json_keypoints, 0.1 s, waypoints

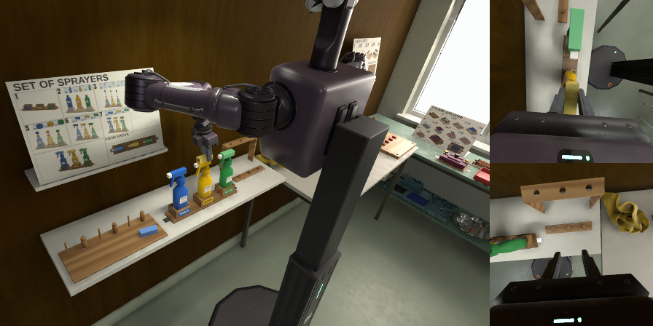R 413 -300 1052, 18 0 -98, -1 -100 0, 40. L 432 53 1050, -3 -17 -98, -100 1 3, 24. Base. Camera -351 731 1691, 55 -65 -53, -70 -70 13
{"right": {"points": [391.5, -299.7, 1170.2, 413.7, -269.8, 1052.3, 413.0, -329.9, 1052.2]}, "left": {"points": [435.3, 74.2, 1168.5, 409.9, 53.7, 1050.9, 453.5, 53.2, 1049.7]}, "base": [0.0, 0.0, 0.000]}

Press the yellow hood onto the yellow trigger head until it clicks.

{"right": {"points": [391.8, -299.9, 1170.1, 413.9, -270.2, 1052.1, 413.2, -330.2, 1052.1]}, "left": {"points": [435.0, 74.2, 1154.7, 421.5, 53.5, 1036.8, 441.5, 53.2, 1036.3]}, "base": [0.3, -0.1, 0.000]}
